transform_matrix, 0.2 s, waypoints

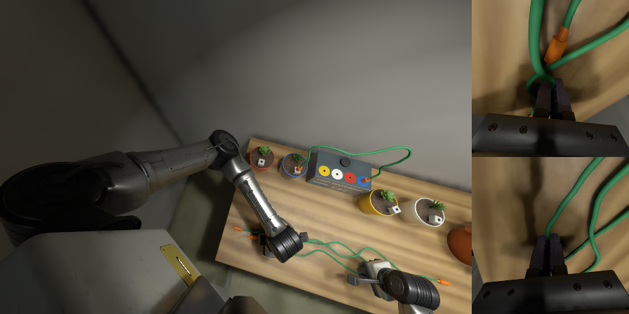R 409 -382 12, 0 0 -100, 58 82 0, 5. L 249 -70 15, -8 9 -99, -76 -65 0, 5. Head 45 69. Camera 200 39 730, 26 26 -93, 71 -71 0
right matrix: -0.817 0.577 0.000 0.409 0.577 0.817 0.000 -0.382 0.000 0.000 -1.000 0.012; gripper: 0.005
left matrix: 0.646 -0.759 -0.079 0.249 -0.753 -0.651 0.094 -0.070 -0.122 -0.002 -0.992 0.015; gripper: 0.005
head: 0.786 1.201

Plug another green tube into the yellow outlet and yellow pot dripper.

right matrix: -0.810 0.587 -0.002 0.408 0.587 0.810 0.002 -0.382 0.003 0.000 -1.000 0.015; gripper: 0.000
left matrix: 0.643 -0.763 -0.073 0.250 -0.757 -0.647 0.091 -0.070 -0.117 -0.003 -0.993 0.026; gripper: 0.000
head: 0.789 1.199
